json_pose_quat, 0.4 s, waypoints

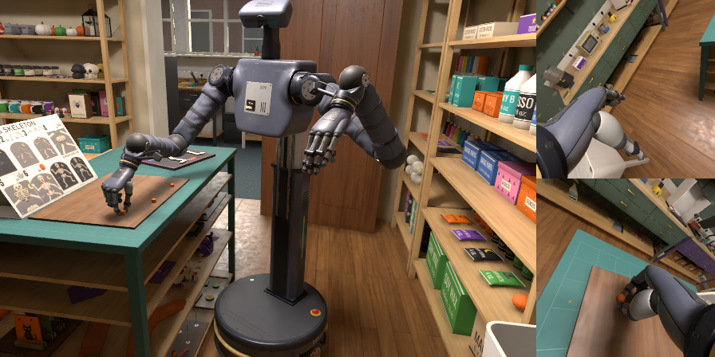R 616 -135 891, 0 0 -100, 98 21 0, 2, tips 15 34 124, 16 59 125, 7 43 70, -10 40 62, -21 40 56. L 409 460 1125, 0 0 -100, -100 0 0, 96, tips 15 12 123, 21 -106 124, 4 -106 125, -13 -107 122, -28 -104 102. Base. Camera 1185 927 1382, -74 -60 -32, -64 77 3
{"right": {"position": [0.616, -0.135, 0.891], "rotation": [0.002, -0.629, -0.778, 0.001], "gripper": 0.002, "thumb": [0.015, 0.034, 0.124], "index": [0.016, 0.059, 0.125], "middle": [0.007, 0.043, 0.070], "ring": [-0.010, 0.040, 0.062], "little": [-0.021, 0.040, 0.056]}, "left": {"position": [0.409, 0.460, 1.125], "rotation": [0.000, 0.707, -0.707, 0.000], "gripper": 0.096, "thumb": [0.015, 0.012, 0.123], "index": [0.021, -0.106, 0.124], "middle": [0.004, -0.106, 0.125], "ring": [-0.013, -0.107, 0.122], "little": [-0.028, -0.104, 0.102]}, "base": [0.000, 0.000, 0.000]}

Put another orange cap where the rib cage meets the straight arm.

{"right": {"position": [0.576, -0.178, 0.934], "rotation": [0.000, -0.683, -0.730, 0.000], "gripper": 0.000, "thumb": [0.016, 0.040, 0.122], "index": [0.016, 0.054, 0.124], "middle": [0.007, 0.043, 0.067], "ring": [-0.010, 0.041, 0.059], "little": [-0.021, 0.041, 0.053]}, "left": {"position": [0.409, 0.460, 1.126]}}
